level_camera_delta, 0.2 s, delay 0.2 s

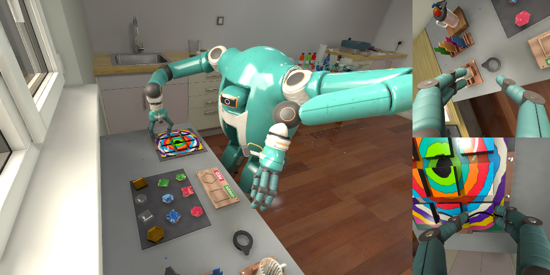R -193 569 898, 10 99 4, -91 11 -40, 47, tips 0 -33 145, 12 31 146, -12 31 146. L 162 433 382, -25 89 -40, 6 42 90, 52, tips 0 35 145, 12 -34 146, -12 -34 146. Base. Camera 598, 3 54 84, 100 -6 0

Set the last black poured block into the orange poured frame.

R512461498497500505546t500477500i500524500m500524500 Lt500501500i500500500m500500500 B500500500
